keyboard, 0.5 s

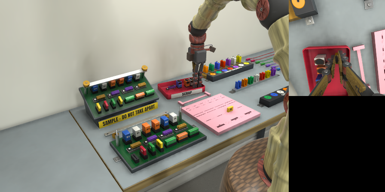R 226 549 1176, 0 100 -1, 32 -1 -95, 7. Base. Camera 589, -3 46 89, 100 6 0

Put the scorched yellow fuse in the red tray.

> z12
